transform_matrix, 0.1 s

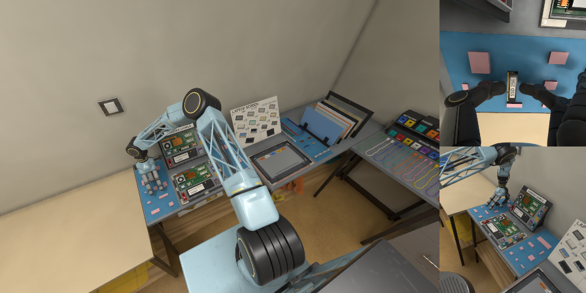R 743 291 19, -2 0 -100, -100 -4 2, 23, tips 0 -24 158, 30 125 157, 0 22 160, -30 125 157. Base. Camera 12 168 934, 62 -30 -72, -44 -90 0
matrix: 0.038 -0.999 -0.024 0.743 -0.999 -0.038 -0.001 0.291 0.000 0.024 -1.000 0.019; gripper: 0.023; thumb: 0.000 -0.024 0.158; index: 0.030 0.125 0.157; middle: 0.000 0.022 0.160; ring: -0.030 0.125 0.157
base: 0.000 0.000 0.000

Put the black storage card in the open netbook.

matrix: 0.038 -0.999 -0.024 0.741 -0.999 -0.038 0.000 0.292 -0.001 0.024 -1.000 0.011; gripper: 0.022; index: 0.030 0.124 0.156; middle: 0.000 0.022 0.161
